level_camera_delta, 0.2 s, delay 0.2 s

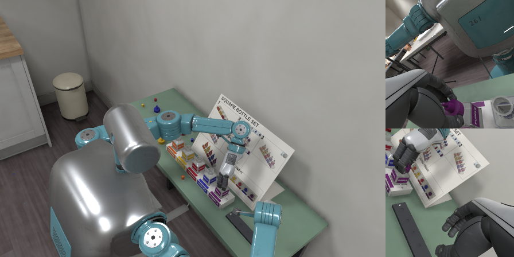R 288 939 601, 0 100 -1, 52 1 86, 25, tips 15 27 124, 24 67 125, 6 66 125. L 181 988 814, 0 100 -1, 35 1 94, 24, tips 16 -29 124, 24 -68 125, 5 -67 125. Base. Camera 1092, 4 66 75, 100 -6 0

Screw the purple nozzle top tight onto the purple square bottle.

R500500500500500500501t500500500i500500500m500500500 L498500499501516500485t501474491i498514496m500513494 B500500500
